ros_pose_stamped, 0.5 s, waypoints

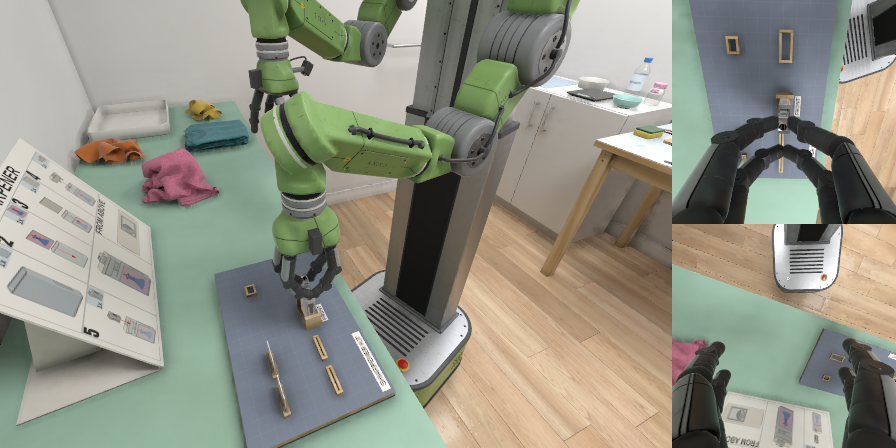R 354 -162 243, 0 0 -100, 0 100 0, 126, tips 18 -74 147, 18 74 147, -18 74 147, -18 -74 147. L 513 118 115, 0 0 -100, -94 35 0, 5, tips 18 9 147, 18 -12 147, -18 -6 145, -18 5 146. Base. Camera 746 422 512, -56 -58 -59, -73 69 1
right_pose: {position: {x: 0.3535, y: -0.1623, z: 0.2433}, orientation: {x: 0.000, y: -1.000, z: 0.000, w: 0.001}}
right_gripper: {position: 0.1261}
right_thumb: {thumb_x: 0.0184, thumb_y: -0.0738, thumb_z: 0.1467}
right_index: {index_x: 0.0184, index_y: 0.0737, index_z: 0.1467}
right_middle: {middle_x: -0.0184, middle_y: 0.0737, middle_z: 0.1467}
right_ring: {ring_x: -0.0184, ring_y: -0.0736, ring_z: 0.1467}
left_pose: {position: {x: 0.5132, y: 0.1176, z: 0.1145}, orientation: {x: 0.570, y: -0.822, z: 0.000, w: 0.003}}
left_gripper: {position: 0.0051}
left_thumb: {thumb_x: 0.0184, thumb_y: 0.0092, thumb_z: 0.1466}
left_index: {index_x: 0.0184, index_y: -0.0120, index_z: 0.1466}
left_middle: {middle_x: -0.0184, middle_y: -0.0057, middle_z: 0.1454}
left_ring: {ring_x: -0.0184, ring_y: 0.0052, ring_z: 0.1457}
base: {forward: 0.0000, left: 0.0000, turn_left: 0.000}

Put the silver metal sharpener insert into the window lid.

right_pose: {position: {x: 0.3532, y: -0.1620, z: 0.2434}, orientation: {x: 0.000, y: -1.000, z: 0.000, w: 0.001}}
left_pose: {position: {x: 0.5119, y: 0.1185, z: 0.1076}, orientation: {x: 0.570, y: -0.822, z: 0.000, w: 0.003}}
left_gripper: {position: 0.0000}
left_thumb: {thumb_x: 0.0184, thumb_y: -0.0028, thumb_z: 0.1413}
left_index: {index_x: 0.0184, index_y: 0.0060, index_z: 0.1381}
left_middle: {middle_x: -0.0184, middle_y: 0.0082, middle_z: 0.1379}
left_ring: {ring_x: -0.0184, ring_y: -0.0096, ring_z: 0.1380}
base: {forward: 0.0001, left: -0.0001, turn_left: 0.000}
